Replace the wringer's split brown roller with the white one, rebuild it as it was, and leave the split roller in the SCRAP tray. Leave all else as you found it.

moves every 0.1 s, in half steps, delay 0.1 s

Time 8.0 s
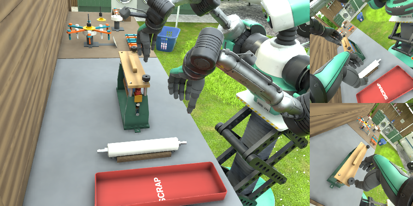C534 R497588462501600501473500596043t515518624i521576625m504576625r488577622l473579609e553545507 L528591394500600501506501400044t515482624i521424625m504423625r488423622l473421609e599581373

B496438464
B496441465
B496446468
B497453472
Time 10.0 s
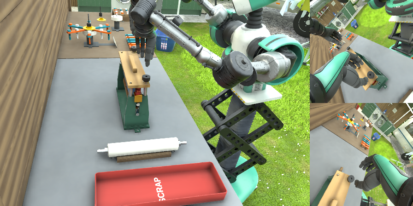C534 R485588529501600500490500600043t515518624i521576625m504576625r488577622l473579609e548545564 L503591457501600501489501401044t515482624i521424625m504423625r488423622l473421609e569581424

E607558
E589549
E557531
hold
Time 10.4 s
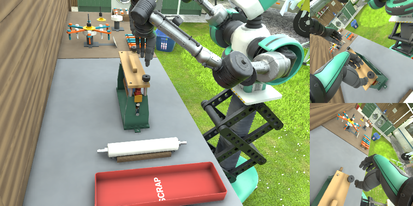C534 R485588529501600500490500600043t515518624i521576625m504576625r488577622l473579609e548545564 L503591457501600501489501401044t515482624i521424625m504423625r488423622l473421609e569581424

hold
hold
hold
hold
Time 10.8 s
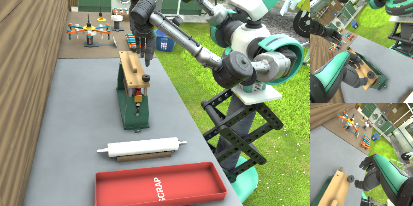C534 R485588529501600500490500600043t515518624i521576625m504576625r488577622l473579609e548545564 L503591457501600501489501401044t515482624i521424625m504423625r488423622l473421609e569581424

hold
R502520498 L500518500
R505542497500500502500 L500536498
R507564495499502504500 L499554496498500500500
R507572493 L498556498
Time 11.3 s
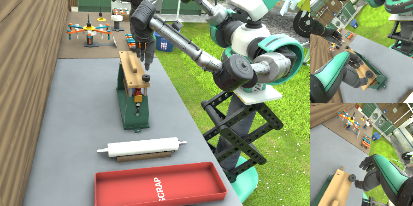C534 R485594529500600500490500600043t515518624i521576625m504576625r488577622l473579609e547546565 L503596457501600501489501401044t515482624i521424625m504423625r488423622l473421609e570583423

R505562495 L498550500498498500500
R502546498e496508501 L500538498
R502534500500500502500 L500530498
R502528500t500502500i500498500m500498500r500497500l500497500 L502524500t500497500i500502500m500503500r500503500l500502500
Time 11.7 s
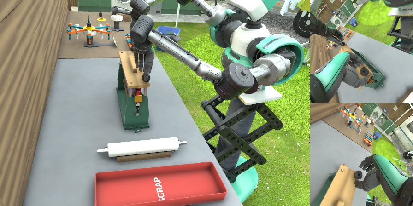C534 R486606528499600500491500600043t515518624i521576625m504576625r488577622l473579609e545548567 L503606456501600500490500401044t515482624i521424625m504423625r488423622l473421609e571589421

R500516500t500507500i500492500m500492500r500491500l500492500 L502514502t500492500i500508500m500508500r500509500l500507500
R500506500t500511500i500488500m500489500r500488500l500488500 Lt500488500i500511500m500512500r500512500l500511500
Rt500507500i500492500m500493500r500495500l500495500 L500500500t500499500i500500501m500501500r500505500l500506500
Ri500498500m500499500r500496500l500496500 Lt501493499i500503500m500502500r500504500l500505500
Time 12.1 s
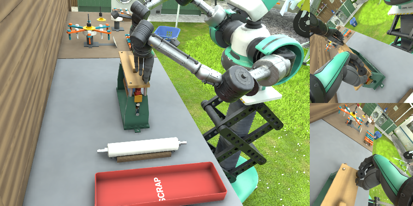C534 R486609528499600500491500600028t515525624i521568625m504568625r488567622l472569609e544549567 L503608457501600500490500401027t515475624i521432625m504432625r488433622l472430609e572591420

Rt501508498i500498499m500500499 Lt501487497i500505499m500502499r500502500l500503500
R502498500500492500500t501514496i500495498m500499499l500498500 L500498500500492500500t502480495i500511497m500507498
R502500500500450500500i500494498m500498499 L500498502500452502500r500503500l500503500e535508460
R502498500502406500500t500514497i499492498m500496499r500497500l500497500 L501498504498406502500t501489497i499507498m500505499r500503500l500503500
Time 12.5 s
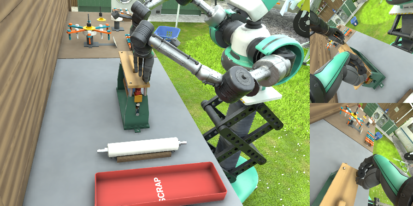C534 R486609528499600500485500599024t516528623i521567625m504568625r488565622l472567609e544549567 L503609456501600500495500400024t515472624i521433625m504432625r488435622l472433609e572591420

R506496501502380500500t500514497i499491498m500495499e527468597 L503498505500380502500t501488497i499508498
R506498501500374500500t500514496r500498500e519494618 L501498504502374502500t501487496i499509498
R506498501500374502500t499515496i500489498m500494499r500499500l500498500 L499498506502374502500t502484496i499510498
R506500501500374502500i500488497r500499500 L499498506500374500500t502484495m500505498
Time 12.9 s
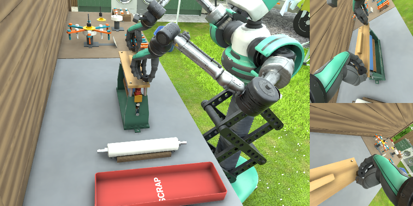C534 R486609528500600500417500556023t517530624i521568625m504567625r488563622l472565609e548544585 L503609457501600499571499429024t515471624i521432625m504433625r488438622l472436609e586593407

R506500501502374502500 L497498505500376500500t502483495
R504500501500374500500e522554602 L497498504500376502500
R504498501500382502500t499513496m501492497 L495498503500384502500
R504498501500392502500 L496498501500392502500
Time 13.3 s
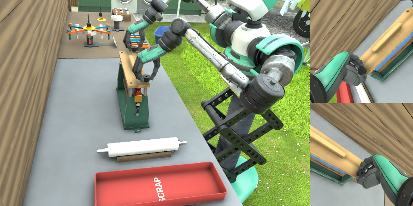C534 R487609528500600501404500471023t515530624i521567625m503568626r488562622l472564609e552553609 L503609457501600499600500509024t514472624i521433625m503433625r488438622l472436609e588590405

R504498501500398502500 L496498499500398500500e441478551
R502498500500400500500e480574518 L498498500500398500500e447456552
R502498502500398500500e464590499 L498498502500396498500e449428561
R501498504500390500500t503514496i499491497e455584472 L498500502498390498500e455404570
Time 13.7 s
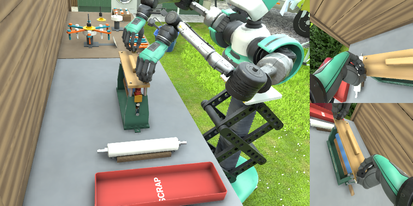C534 R487609528499600501447500415023t513529624i521566625m504568625r488562622l472564609e551565617 L502609458500600500568500573023t513472624i521433625m503433625r488438622l472436609e577585414

R501498504500380500500 L498500500498382498500t506483495
R499498504502374500500 L500500498498374498500e472382607
R500498502502380500500t502511497i500493498m501494498 L501498496500380498500t505488497i500507498m501504499e476398616
R502496500500420500500t500504499i500497499m500498499 L500496498500418500500t500496499i500503499m500502500e485442585
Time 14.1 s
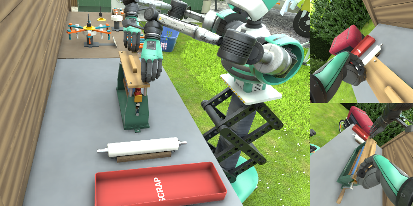C534 R487609529499600500529501404023t514529624i521566625m504567625r488562622l472563609e541577607 L502609457500600500492500600023t514471624i521432626m503432625r488438622l472436609e570564430

R502496500500472500500t499500500i500501500m500501500r500501500l500501500 L500496500500470500500t498501500i499500500m500499500r500499500l500499500e496472542
R504498499502540500500t500499500i500502500m500502500r500502500l500502500 L502496502500538500500t499502500i500499500m500499500r500498500l500498500e524462495
R504498499502592500500i500503500m500503500r500503500l500503500 L503496505500590498500t500502500i500498500m500498500r500497500l500497500
R504498499498616502500t500499499i500503500m500503500r500503500l500503500 L505496505500616498500t500502500i500498500m500498500r500497500l500497500e560468426
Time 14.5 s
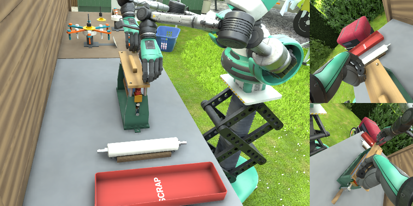C534 R487609529500600501532501405027t514526624i521568625m504569625r488563622l472565609e538578600 L501609457500600499487501599027t512473624i521431626m503430625r488437622l472435609e570554440

R502500498498620502500t500498500i500503500m500503500r500503500l500503500 L503498505500620498500t500503500i500497500m500497500r500497500l500497500
R501500496498616502500t500498500m500502500 L504498503500614500500t501503500i500498500m500498500r500496500l500496500
R499500494498608502500i500500501m500501500e534466533 L502500500500606500500t502503500i500499500m501500500r500494500l500493500
R499498496496604501500t501498500m500499500r500504500l500504500 L502500498502604500500l500495500
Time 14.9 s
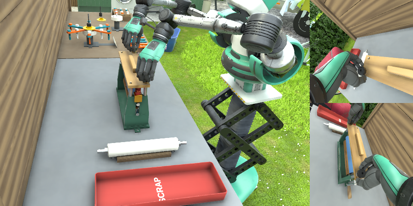C534 R488609528499600501452500412032t514525624i521571625m504573625r488566622l472568609e547575616 L502608458501600499564500577033t512476624i521428626m503428625r488432622l472430609e582551424

R500498498498606500500i500500501r500506500l500506500 L504498501502606500500t502501501
R500500498498608500500i500501500 L504498499500608500500
R496500497500610500500e482454449 L502498498500608500500
R496500499500610500500 L503500496502606498500
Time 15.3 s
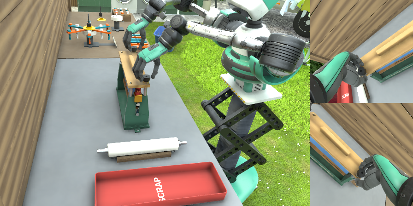C534 R487609528499600499405499468034t514523624i521571626m504572625r488572622l472573609e549568615 L503608458500600499599500511034t514478625i521428625m504429625r488428622l472426609e594559409

R496500501500608500500 L501500496502604498500e513542476
R496500499500604500500 L501500496502604500500e490550488
R496500501500608500500e483484443 L500498498500608500500e463570501
R498500502500616498500t501499501e475478391 L501502496500616498500
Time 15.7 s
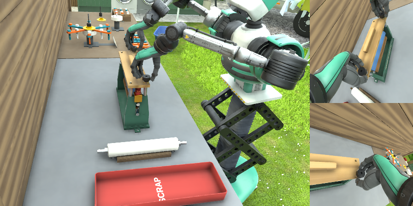C534 R487609528499600499409499542033t514523624i521571626m504571625r488572622l472574609e543560600 L503608457500600498580499440034t515477625i521428625m504429625r488428622l472426609e596568403

R498502500501624496500e491458374 L501502496501622496500
R498500500501626496500e502460370 L500502498503624496500
R500494502500600500500t500505500i500494500m500495500r500494500l500495500 L500498500502600498500t500494500i500505500m500505500r500505500l500505500
R500496502500556500500t500506500e501498447 L502498502502558498500
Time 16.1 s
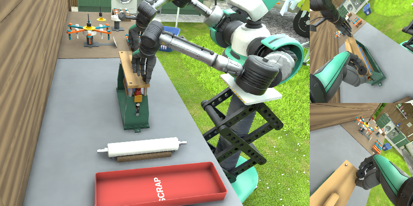C534 R486609528499600500473500596034t515522625i521571626m504571625r488572622l472574609e541554577 L503608456500600499509499400034t515477625i521428625m504429625r488428622l472426609e582577410

R502500502500522498500t500506500i500494500m500495500r500494500l500495500 L502498502500524498500t500494500i500506500m500505500r500505500
R502498500500510500500t500502499i500498499m500500499r500494500l501494500e505492485 L504498501498510500500t500498500i500502500m500501500r500505500l500505500
R502498498500478500500t501509497i500496498m500499499e508484510 L502500500498480500500t501491497i500504499m500501499r500504500
R502498498500428500500t501516496i499492498m500498499 L502500502498428500500t502484495i500507498m500503498
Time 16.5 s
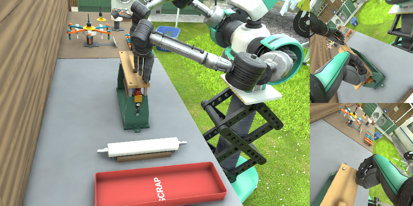C534 R486609528499600500489500599027t515525625i521567626m504567625r488564622l472567609e542553570 L503608457500600499491499400026t515474625i521432626m504432626r488435622l472433610e576578416

R504498499502392500500t502518495i499490497m501496499 L502498502500390500500t502486496i500506498
R506498499502380502500i499489497 L503496505502380502500i500507498m500504499r500501500l500501500
R506498499500382500500t501517495i500487496m501494498r500499500l500498500 L501496506502382502500t502485496i499509498m500505499e570476457
R504498499500386500500t500516495 L499496506502386502500t503483495i499510497m501506498
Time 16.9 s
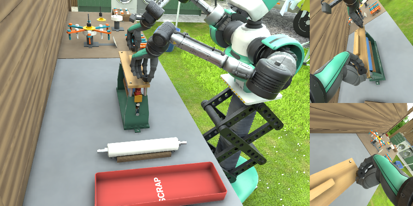C534 R486609528499600500425499566024t516529624i521568626m504567625r488562622l473564609e545549585 L503609457501600499561499421024t514472624i521432625m504432625r488437622l472435610e589577406

R504498499500388500500e526524603 L499496506500390502500t503482495
R506498499500390502500i499487497 L499496506500390502500
R506498499500390502500 L497496505500390502500e485456522
R506498501500392500500 L497496504500392502500t504482495
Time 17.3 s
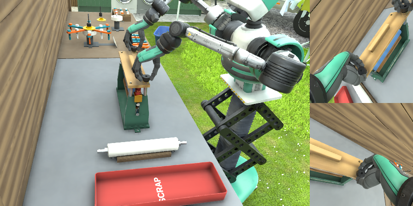C534 R487609528499600501400499493024t515529624i521568626m504568625r488561622l473562609e549554605 L503609457501600500599499487024t513472624i521433625m504432625r488437622l472435610e595571403

R506498501500394500500 L497496504500394502500
R504498501498396500500 L497496504500396500500e443462558
R504498501498398500500 L498496502498396500500
R504496501500398500500e470574498 L498496502498396500500t506482495
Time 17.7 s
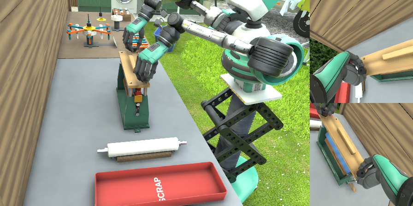C534 R487609528499600501432500427024t514529624i521568626m504568625r488561622l473562609e551564617 L502609457501600501582499558024t513471624i521433625m504432625r488438622l472435610e588563411

R502496502502390500500t504515496m500492498e455580472 L498496500498390500500e432480584
R501498504500380498500 L498498500498382500500e440462602
R502498502500376498500 L498498500498376500500e449450620
R502498502500380500500 L500496500498378500500e458466616
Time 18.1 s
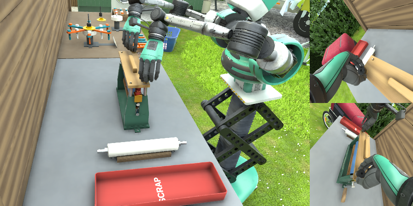C534 R487609529499600500505500400024t515528624i521567626m503567625r488561622l473562609e544577612 L502609457500600500516500599024t514471624i521433625m504432625r488438622l472435610e575557427

R504496503500418500500 L500496500498418500500
R504498501502464500500 L500496500498464500500
R504496501502492500500
hold
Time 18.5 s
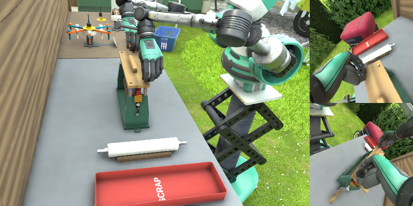C534 R487609529499600499550500414024t515527624i521566626m503566625r488561622l473562609e537578598 L502608457500600500468500595024t514471624i521432625m504432625r488438622l472435610e569553442

R504498503
hold
Rt502514496i500491497m501496498 Lt504486496i499509498
R502496502502498500500t501505499i500497499m500498499 L500498500500498500500t501495499i500503500m500502500e500494508
R500496500502502498500t500499500i500501500m500501500 L502498500500500500500t500501500i500499500m500499500e501494504
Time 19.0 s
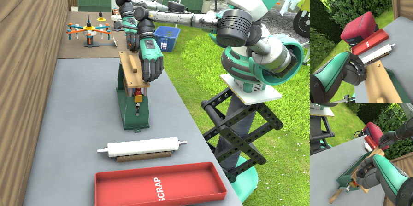C534 R487609529499600499551500414024t514527624i521566626m503566625r488561622l473562609e537578597 L502608457500600499468501595024t515471624i521432625m504432625r488438622l472435610e569554442

R500496500502542498500i500501500m500501500r500502500l500502500 L502498500500540500500t500501500i500499500r500498500l500498500e518482479
R502498498500590500500t500498500i500502500m500502500r500503500l500503500 L502498502500588500500t500501500i500498500m500498500r500497500l500497500
R504498501500616502500t501498500i500502500m500503500r500504500l500504500 L503496505500614500500t500502500i500497500m500497500r500496500l500496500
R506498499498620502500t501496500i500504500m500504500r500506500l500506500 L505496505500620500500t500503500r500497500l500497500e564484417
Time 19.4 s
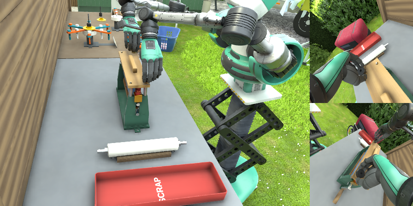C534 R487609529500600501525501403028t514525624i521568626m503568625r488563622l473564609e540578604 L501609457500600500495500600027t515473624i521431625m504430625r488436622l472434610e573550438

R503498496498616502500r500508500l500509500 L504496501500616500500i500500499
R501500494496612501500t500498500m501501500l500507500e533468537 L502498500500612500500i500501500r500499500l500499500
R499500496498610502500i500500499 L500498500500608500500t500503500m500501500r500495500l500494500
R499500496498608500500i500499500 L502498500500608500500
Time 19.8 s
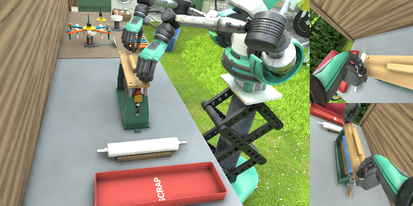C534 R487609528500600501446501416035t515522624i521572626m503572625r488571622l473573609e548574617 L502608457501600499570500571032t515475624i521429625m504427625r488433622l472431610e586550421

R500504498498608500500e491464472 L504502499500608500500l500496500
R498500498500606500500m500499500 L503500496502606500500e544552446
R496500499500606500500 L501500496502604500500
R496496499500604500500e473458423 L499496496502602500500i500499500
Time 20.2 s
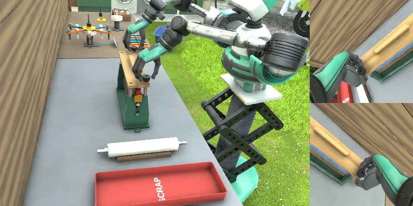C534 R487609528500600500403500477035t515522624i521571626m504572626r488572622l473574609e547567612 L503609458501600499600499502034t515478624i521429625m504428625r488428622l472426610e596559407

R498500502502604500500 L501500496500602500500e487560483
R498500502502608500500e485478444 L501498496500606498500e462580494
R498502502500616498500e475478393 L501502494500614498500
R496502499503622496500e489460373 L499504494503622496500
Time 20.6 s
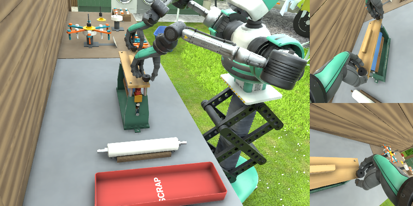C534 R487608528499600499413500549035t515522624i521571626m504571626r488572622l473574609e542560597 L503608457500600498575499434034t515478624i521428625m504428625r488428622l472426610e594571404

R498500500503626496500e505452366 L498500498502624498500
R500496502502604500500t500505500i500494500m500494500r500494500l500495500e507472395 L500498500502604498500t500495500i500505500m500505500r500506500l501505500
R500494502500560502500 L502498502500562498500
R502498502500524500500t500505500i500494500m500494500r500494500 L502498502500526498500t500495500i500505500m500505500
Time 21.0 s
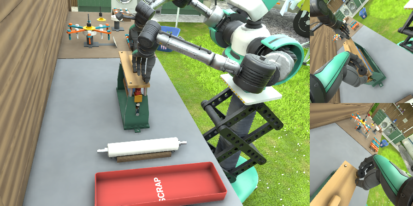C534 R486609528499600500478500598033t515522624i521570626m504570626r488571622l473573609e542553573 L503608456500600500503500400033t515477624i521429625m504429625r488429622l472427610e579576413

R502500502500510500500t500505500i500498499m500499499r500497500l500496500 L502498502500510500500t500495500i500502500m500504500r500503500l500504500
R502500500500484500500t501505499i500497499m500498499r500494500l500493500 L502498500498484500500t501495499i500502500m500501500r500504500l500505500
R502500498500434500500t501510498i499495499m500498499e512478549 L502500500498434500500t501489497i500504499m500501499
R504498499500394500500t501514496i499491498m500495499 L504500503498394500500t501485496i500507498m500502499
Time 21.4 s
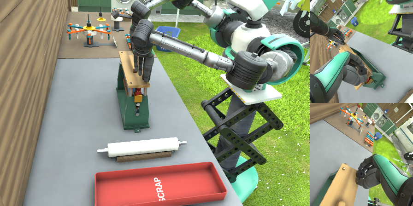C534 R486609528499600500485500599026t515526625i521566625m504566625r488564622l472566609e541553571 L503608456500600500495500400026t515475625i521433626m504434626r488435622l473433610e577577416

R506498499502380500500e525478599 L503498505500380502500t501487496m500503498
R504498499502380500500t499514496i500490497m500494498r500498500l500498500 L501498506502382502500t502487497i499509498m500506498r500502500l500502500
R504498499500384500500e528506606 L499498504502386502500t503487497
R506498499500388500500t498512497 L499498504502388502500
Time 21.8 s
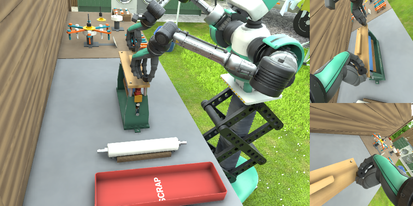C534 R486609528500600501420499559023t517528624i521566626m504566626r488560622l473562609e545549589 L503608457501600499567498426024t514472624i522434625m504433625r488438622l473436610e592574404

R506498499500390500500 L499498504500390502500
R506498499498390500500e523544588 L497498504500390500500e488456520
R506498501498392500500 L497498504500392500500
R504498501498394502500 L498498502500394502500t504486496
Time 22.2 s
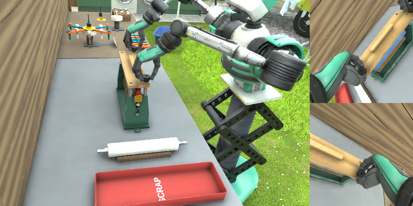C534 R487609528500600501401500485023t515529624i522566626m503567626r488559622l472560609e550556609 L503608457501600500600499495024t513473624i521435625m504434625r488439622l473437610e595568404

R504498503500396502500 L498498502500394502500e448460555
R502496502500398500500e488560518 L498498502498396500500
R502496502500398500500e470574498 L498498500498398498500
R499496504498394500500 L498498500498392498500
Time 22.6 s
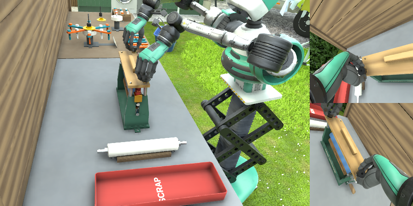C534 R487609528499600502437501422023t514528624i522566625m503567626r488559622l472560609e550567617 L502608457500600500577500564023t513473624i521434625m504434625r488439622l473437610e585560414

R499496504500386500500 L500500500500384498500e440472596
R499496504502380500500 L500500500500378498500e448458614
R497496504500378500500t501511497i499492498 L500498498498378498500t504488497i499507498e453474613
R498496502500408500500t501505499i499496499m500497499 L502498500498408498500t502494499i500503499m500502499
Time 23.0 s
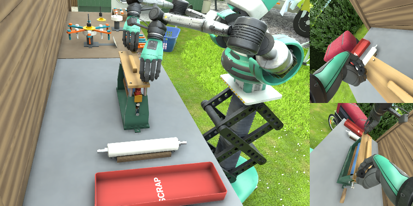C534 R487609529499600501512501401023t514528624i522565625m503567626r488559622l472560609e542576608 L502608457500600500508500600023t514472624i521434625m504434625r488439622l473437610e574554432

R500496500500452500500t499500500i500501500m500501500 L502498500498452500500t499500500i500499500m500499500
R502496500502518502500t499499500r500501500l500501500 L504498503500518500500t500501500m500499500r500499500l500499500
R504498501502580502500t498499500i500501500m500503500r500502500l500502500 L503498505500578498500t500502500i500498500m500499500r500498500l500498500e536476454
R504498501500614500500t499499500i500502500m500503500r500503500l500503500 L503498505500612498500t500502500i500498500m500498500r500497500l500496500
